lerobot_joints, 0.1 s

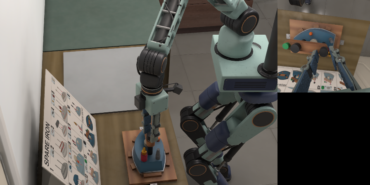R joints -31 38 31 86 -21 62 -142, 368 437 947, 0 0 -100, -49 87 0, 33. Torso joints 321. Base. Camera 420 1418 1988, -1 -75 -66, -100 1 1
{"j1.pos": -31.2, "j2.pos": 38.1, "j3.pos": 31.3, "j4.pos": 85.5, "j5.pos": -21.0, "j6.pos": 62.2, "j7.pos": -142.2, "grip.pos": 24, "t1.pos": 320.9, "forward.pos": 0.0, "left.pos": 0.0, "turn_left.pos": 0.0}

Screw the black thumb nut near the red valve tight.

{"j1.pos": -31.2, "j2.pos": 38.1, "j3.pos": 31.3, "j4.pos": 85.6, "j5.pos": -21.0, "j6.pos": 62.2, "j7.pos": -142.2, "grip.pos": 11, "t1.pos": 320.9, "forward.pos": -0.1, "left.pos": 0.0, "turn_left.pos": 0.0}
